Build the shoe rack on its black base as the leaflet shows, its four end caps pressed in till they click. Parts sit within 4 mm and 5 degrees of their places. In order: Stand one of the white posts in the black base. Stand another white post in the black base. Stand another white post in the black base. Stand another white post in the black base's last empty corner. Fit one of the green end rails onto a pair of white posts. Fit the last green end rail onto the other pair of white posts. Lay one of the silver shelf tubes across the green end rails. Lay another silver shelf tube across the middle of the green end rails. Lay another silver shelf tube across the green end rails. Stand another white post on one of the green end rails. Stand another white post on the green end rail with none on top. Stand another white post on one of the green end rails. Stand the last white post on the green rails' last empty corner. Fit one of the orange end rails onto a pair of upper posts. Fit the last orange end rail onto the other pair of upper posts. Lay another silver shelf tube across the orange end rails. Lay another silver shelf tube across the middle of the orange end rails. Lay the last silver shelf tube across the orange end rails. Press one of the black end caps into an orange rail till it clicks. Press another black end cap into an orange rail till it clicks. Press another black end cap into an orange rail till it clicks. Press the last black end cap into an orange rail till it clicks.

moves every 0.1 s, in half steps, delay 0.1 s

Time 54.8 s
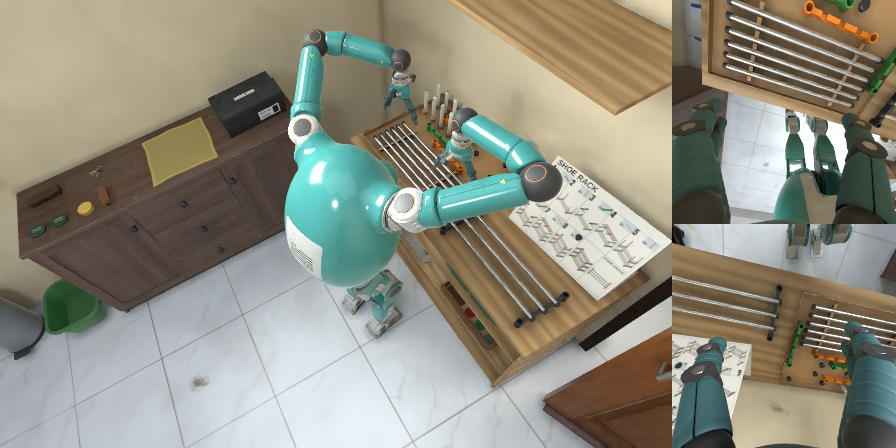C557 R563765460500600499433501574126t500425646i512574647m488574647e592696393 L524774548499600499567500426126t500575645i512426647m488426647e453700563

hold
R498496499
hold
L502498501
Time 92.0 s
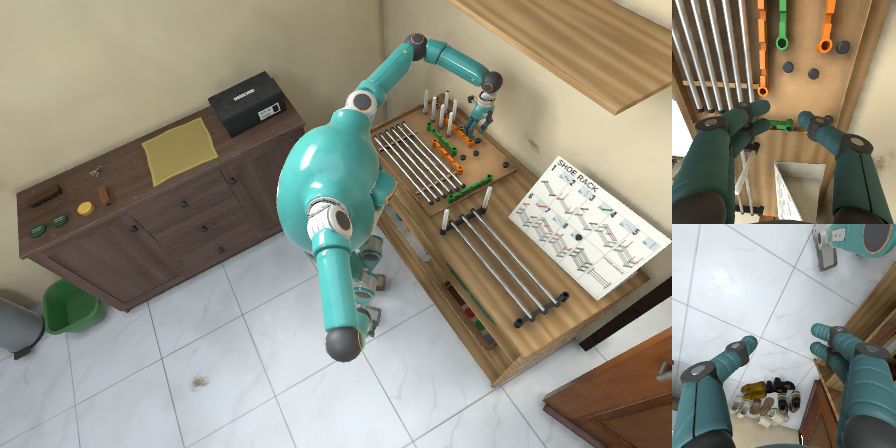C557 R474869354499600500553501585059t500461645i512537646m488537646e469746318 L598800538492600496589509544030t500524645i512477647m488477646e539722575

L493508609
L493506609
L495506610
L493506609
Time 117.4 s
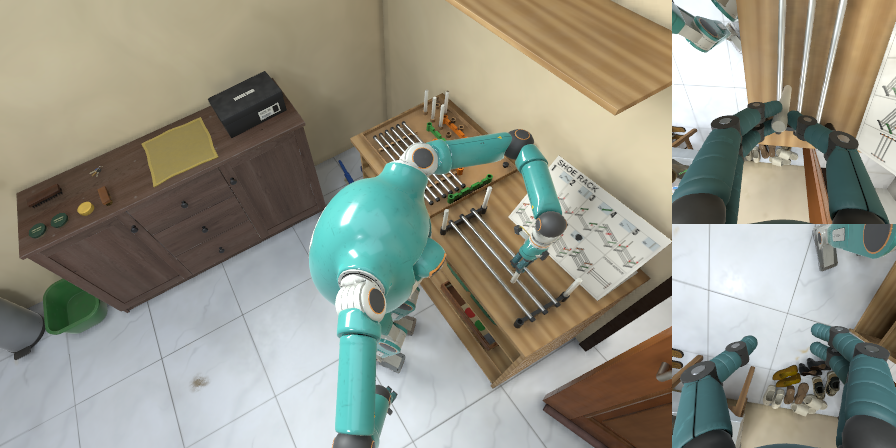C557 R485869294499600500568501574059t500461645i512537646m488537646e474746259 L607802386492600497589508544004t500511645i512490646m488489646e608743466

L493508393
L495510397
L497510409t500487494i500510496m500511495
L500508435t500486493i500511495m500512494
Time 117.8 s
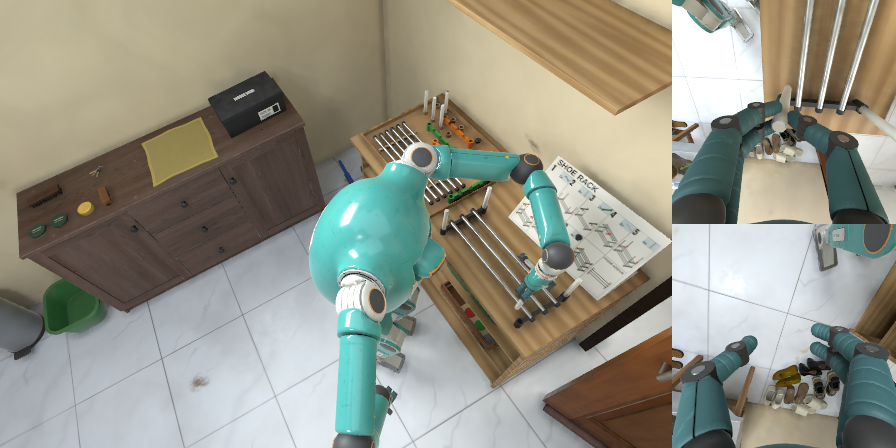C557 R485869294499600500568501574059t500461645i512537646m488537646e474746259 L605804363492600497589509544004t500511645i512490646m488489646e609746443

L502506457t500488494i500510496m500511495
L501504480t500489496i500508497m500509497
hold
L500498500
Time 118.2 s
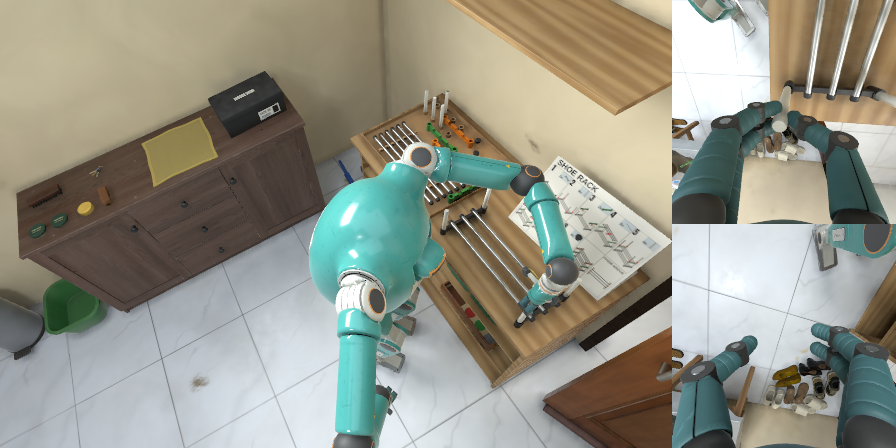C557 R485869294499600500568501574059t500461645i512537646m488537646e474746259 L605805356492600497589508544004t500511645i512490646m488489646e607747432

Lt500489495m500510496
hold
L500500500
hold
hold
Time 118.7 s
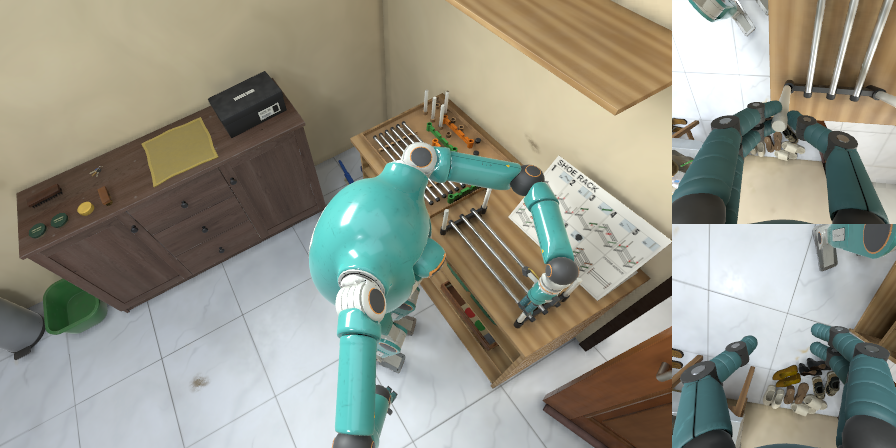C557 R485869294499600500568501574059t500461645i512537646m488537646e474746259 L605805356492600496589508544004t500511645i512490647m488489646e607747433

hold
L503502500
L504506501
L506510499
L504508501
L503506500
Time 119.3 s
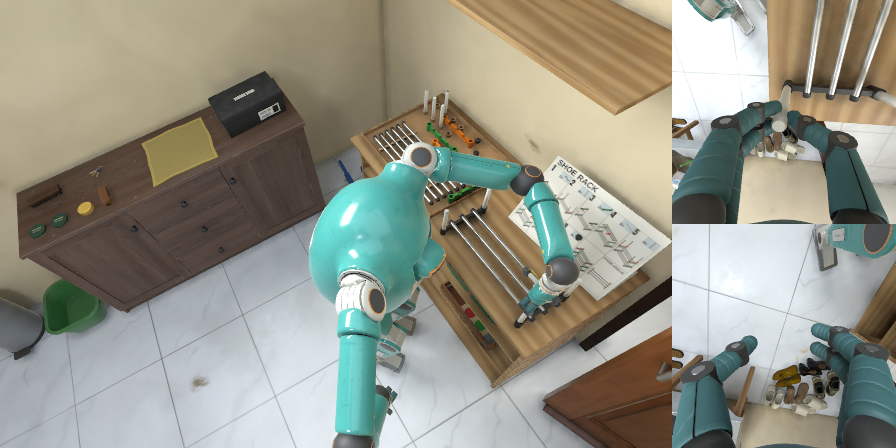C557 R485869294499600500568501574059t500461645i512537646m488537646e474746259 L606806356492600497589508544004t500511645i512490647m488489646e607747433

L500508500
L500510500
L500512500
L500512500
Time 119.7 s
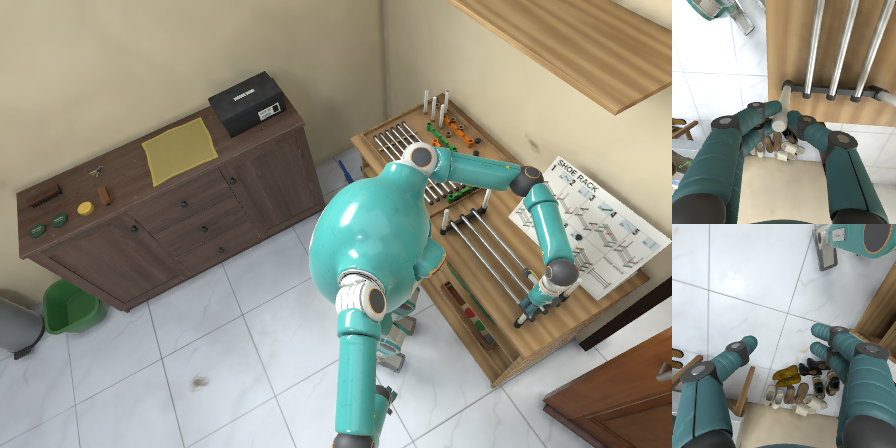C557 R485869294499600500568501574059t500461645i512537646m488537646e474746259 L606808356492600496589509544004t500511645i512490647m488489646e607748432

L500512500
L500510500
L500512500
L500512500
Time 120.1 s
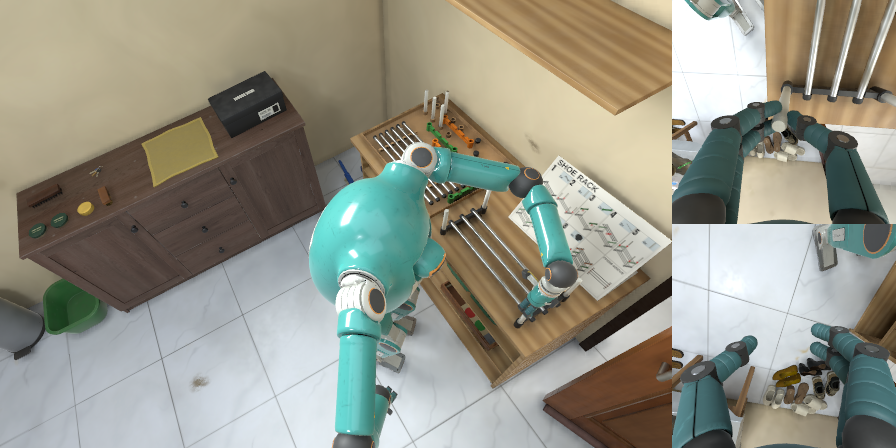C557 R485869294499600500568501574059t500461645i512537646m488537646e474746259 L606810356492600497589508544004t500511645i512490647m488489646e607749432

L500508500
Li500510496
Lt500487494i500511496m500512495
L500500500t500485492i500513494m500514494
hold
Li500512495
hold
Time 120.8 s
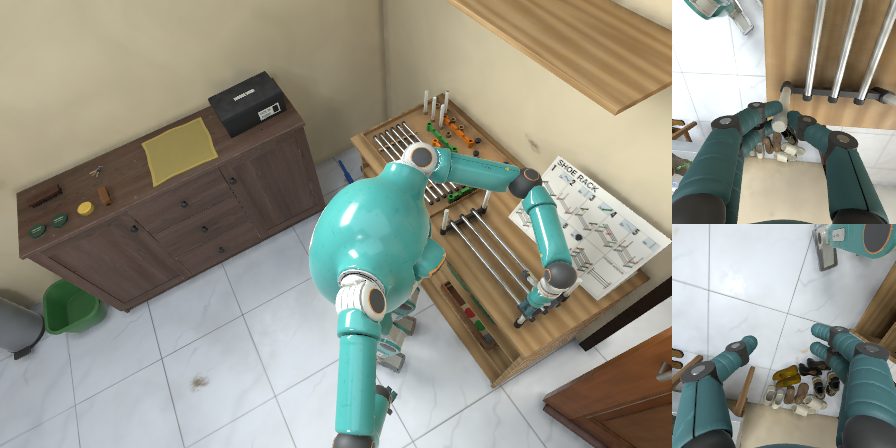C557 R485869294499600500568501574059t500461645i512537646m488537646e474746259 L606811356492600496589508544004t500510645i512490646m488489646e607750432

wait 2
Lt500492497i500506498m500507498
Lt500501500i500501500m500501500
Lt500502500i500499500m500499500
Lt500502500i500497500m500497500
Lt500503500i500496500m500496500
Lt500506500i500492500m500493500
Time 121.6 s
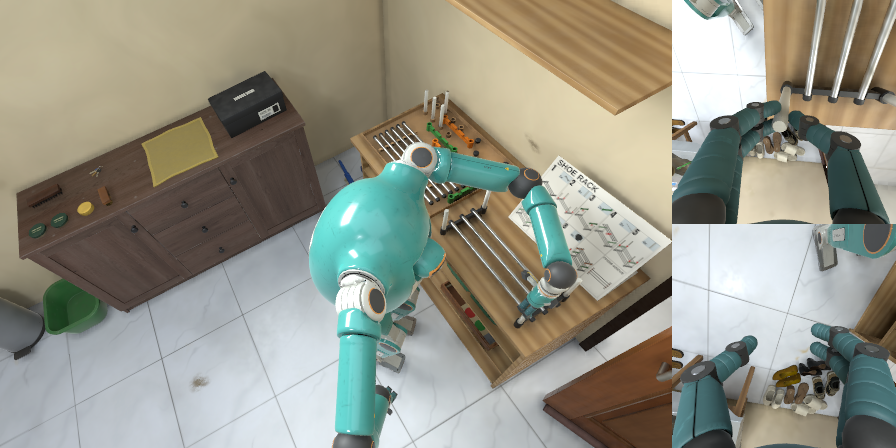C557 R485869294499600500568501574059t500461645i512537646m488537646e474746259 L606811356492600496589508544009t500513645i512488647m488487647e607750432

Lt500507500i500492500m500492500
Lt500505500i500495500m500496500
hold
hold
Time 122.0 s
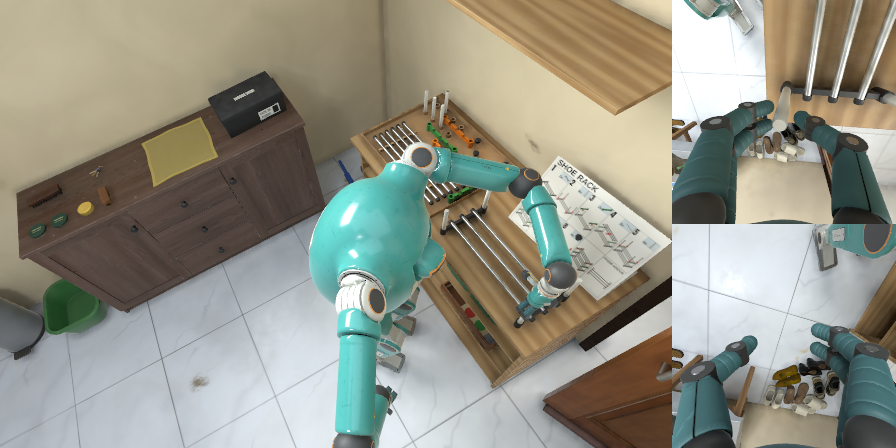C557 R485869294499600500568501574059t500461645i512537646m488537646e474746259 L607811356492600496589508544022t500520645i512481647m488480647e607750432

L500488500
L500466500
L499452504t500498499i500502499m500502499
L498454514t500493497i500506498m500506498
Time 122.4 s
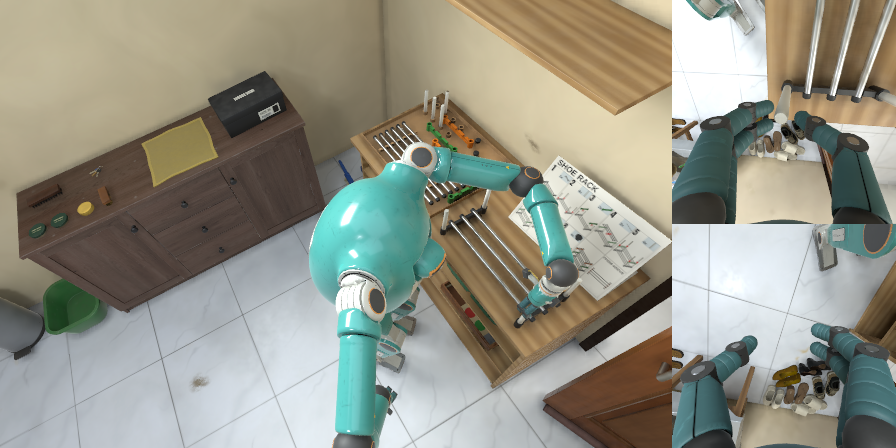C557 R485869294499600500568501574059t500461645i512537646m488537646e474746259 L606807356492600496589508544022t500520645i512481647m488481647e607748432

L496462536t500497499i500502499m500502499
L493468565t500493498i500506499m500506499
L491476589t500489496i500509497m500509497
L490480603t500503502i500498501m500499501
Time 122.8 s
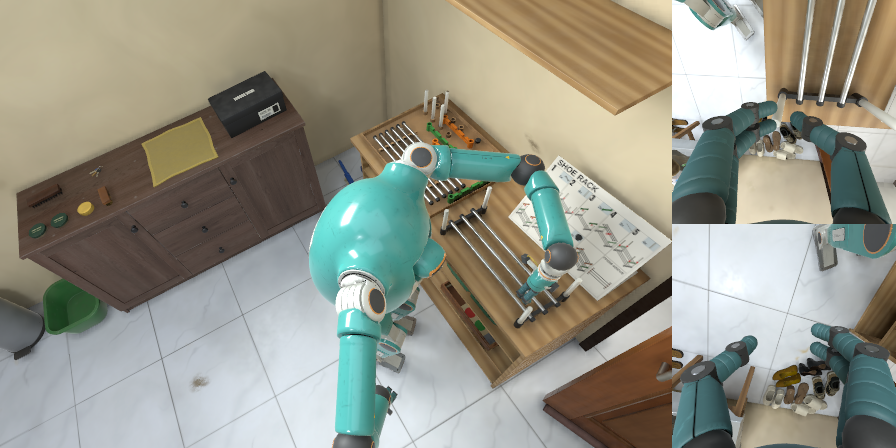C557 R485869294499600500568501574059t500461645i512537646m488537646e474746259 L605799366493600496589508544011t500514643i512486645m488485645e609744440

L489484610t500506503m500496502
L488488612
L489492610
L489494610500500503500
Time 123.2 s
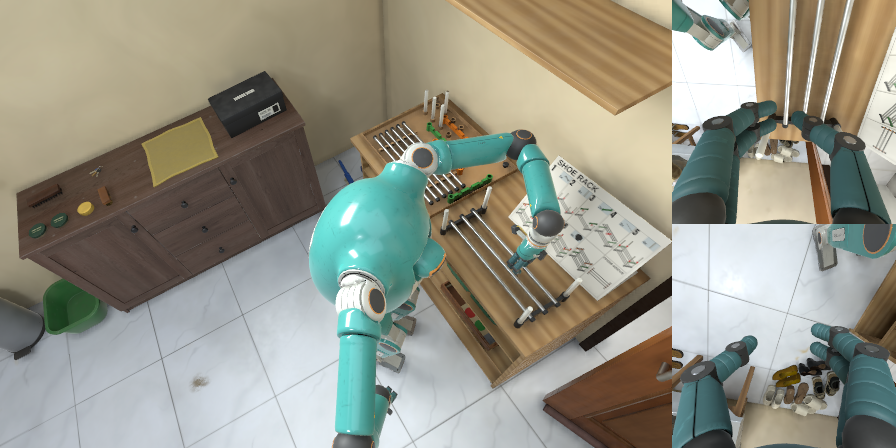C557 R485869294499600500568501574059t500461645i512537646m488537646e474746259 L603796389493600496589508544016t500517645i512484646m488484646e608741463

L489494610
L489496610
L489498610
L488498612
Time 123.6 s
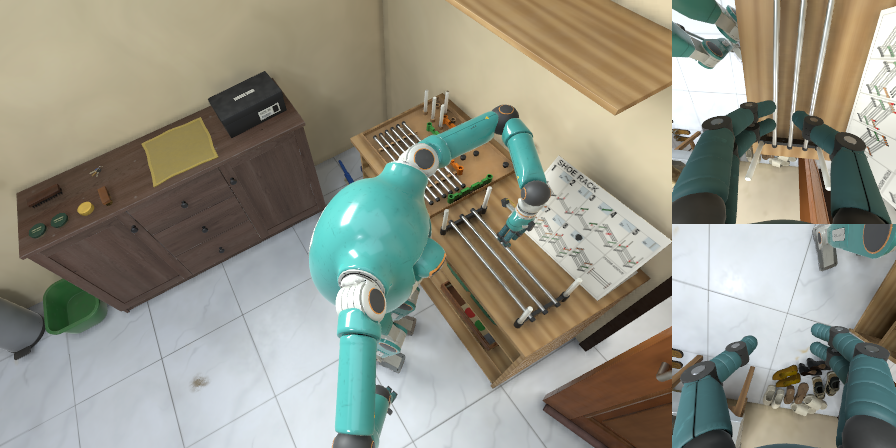C557 R485869294499600500568501574059t500461645i512537646m488537646e474746259 L600794413492600496589509544017t500518645i512483646m488484647e600737487

L489498610500500503500
L489502610
L489504610
L488504612
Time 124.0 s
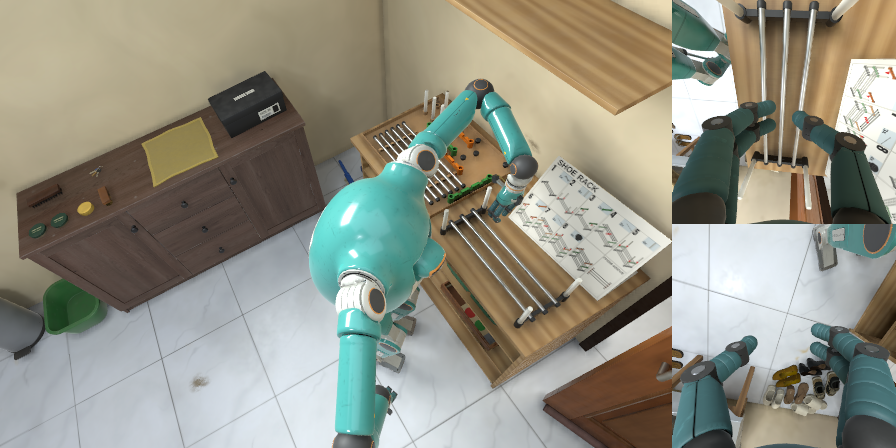C557 R485869294499600500568501574059t500461645i512537646m488537646e474746259 L598795437491599495589510544017t500518645i512483646m488483647e584726508

L488504612
L486508611499498502500
L485510612
L485512612e418438505
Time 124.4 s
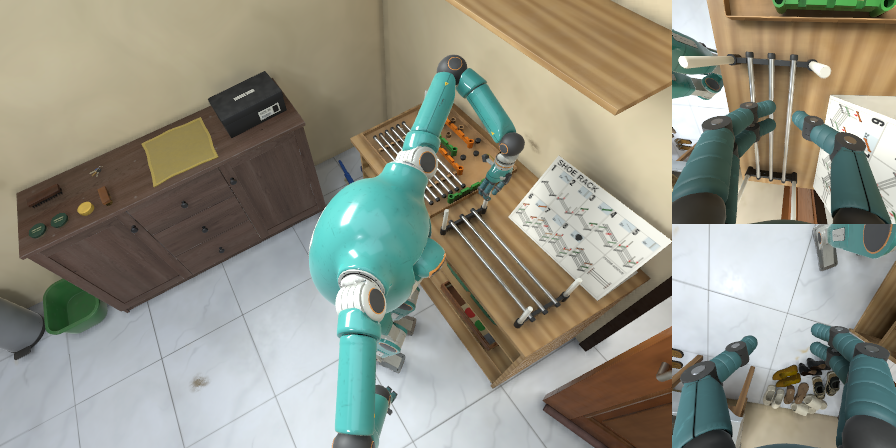C557 R485869294499600500568501574059t500461645i512537646m488537646e474746259 L595796460490599494588511545017t500518645i512483646m488483647e562708518

L483514611502500501500
L483516608
L482518610
L480520608
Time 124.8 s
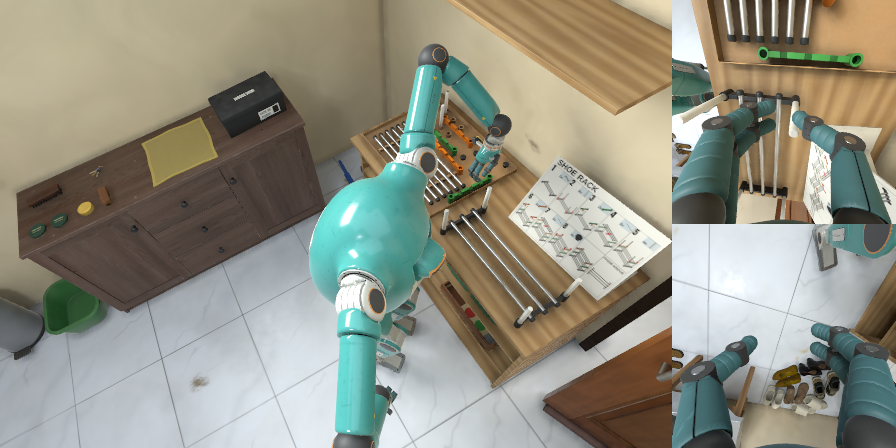C557 R485869294499600500568501574059t500461645i512537646m488537646e474746259 L591799484490599495588512546017t500518645i512483646m488483647e547696518

L477522609
L477524609499500502500
L477526606
L477528606e492512509
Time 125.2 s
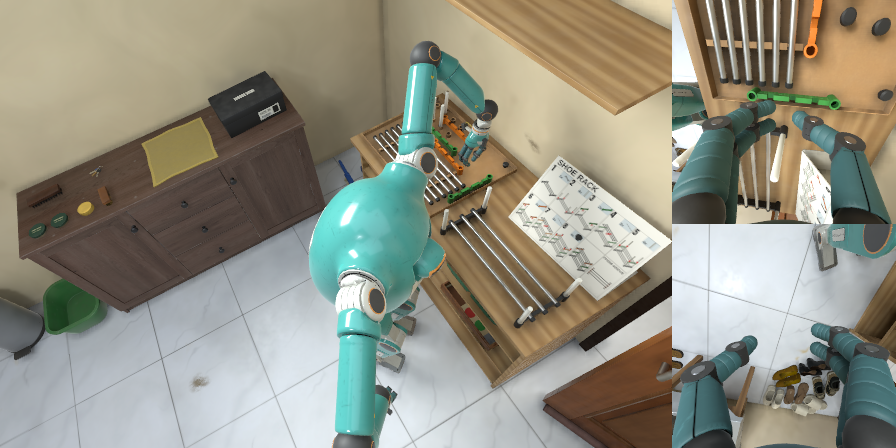C557 R485869294499600500568501574059t500461645i512537646m488537646e474746259 L586804507489599494588512546017t500518645i512483646m488483647e541693517

L477528606e495518512
L476530605e503520513
L476532605502500501500e510524513
L476532605
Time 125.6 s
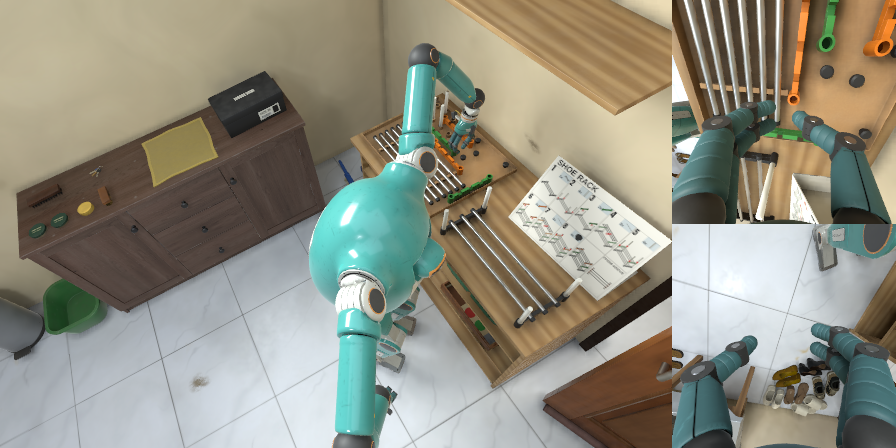C557 R485869294499600500568501574059t500461645i512537646m488537646e474746259 L581810530489599494588513546017t500518645i512483646m488483647e540696519

L476532605
L476532605
L477534603500500503500
L475536602
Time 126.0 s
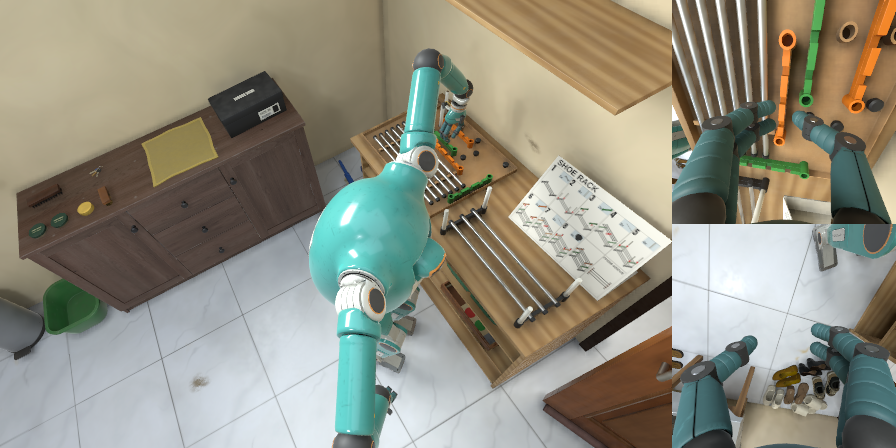C557 R485869294499600500568501574059t500461645i512537646m488537646e474746259 L576817553488599494588513546017t500518645i512483646m488483647e544703522

L478532599e574558499
L480528593
L486526577
L495518556e534564500
